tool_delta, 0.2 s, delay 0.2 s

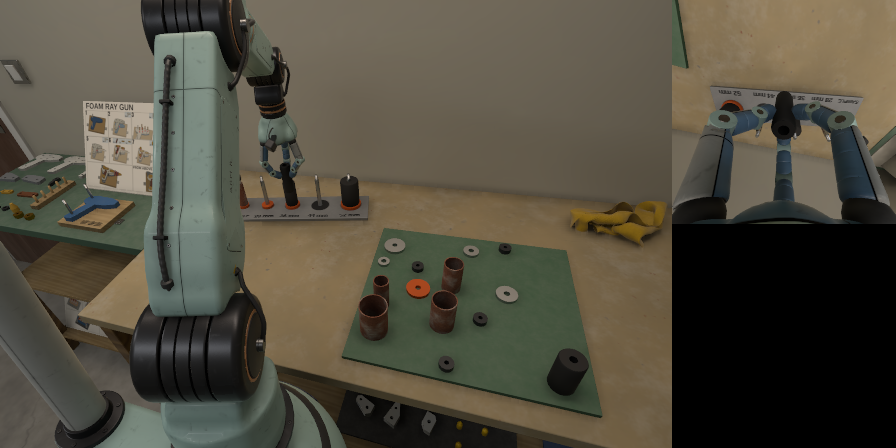R -169 471 822, 1 100 0, -85 1 52, 20, tips 0 -19 145, 16 9 145, -15 8 145. Base. Camera 664, -6 62 78, 100 9 0

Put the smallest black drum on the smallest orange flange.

R469593495499500499485t500518490i478486485m524488484 B500500500
